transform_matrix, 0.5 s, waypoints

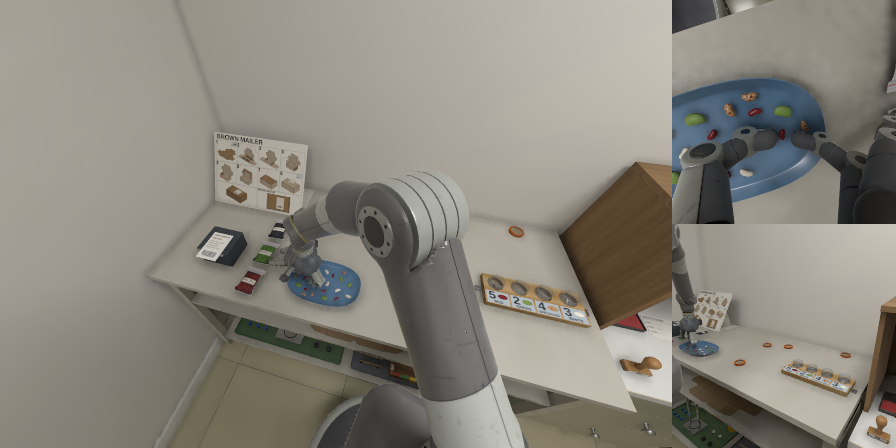R 350 510 9, 1 10 -99, 11 99 10, 16, tips 0 -21 158, 30 123 158, 0 19 160, -30 124 157. Base. Camera 10 195 764, 60 33 -73, 48 -88 0
matrix: -0.994 0.106 0.010 0.350 0.106 0.989 0.103 0.510 0.001 0.104 -0.995 0.009; gripper: 0.016; thumb: 0.000 -0.021 0.158; index: 0.030 0.123 0.158; middle: 0.000 0.019 0.160; ring: -0.030 0.124 0.157
base: 0.000 0.000 0.000

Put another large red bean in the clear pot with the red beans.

matrix: -0.994 0.106 0.010 0.350 0.107 0.989 0.104 0.510 0.001 0.105 -0.995 0.008; gripper: 0.001; thumb: 0.000 -0.014 0.158; index: 0.030 0.124 0.157; middle: 0.000 0.009 0.160; ring: -0.030 0.124 0.158
base: 0.000 0.000 0.001
